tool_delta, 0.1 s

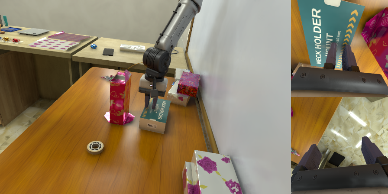R -442 130 519, 19 98 -10, -79 9 -61, 94. L 59 373 644, 0 100 0, -98 0 22, 17. Camera 1156, 5 47 88, 99 -10 0

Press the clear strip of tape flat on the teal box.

L500500502500500500500
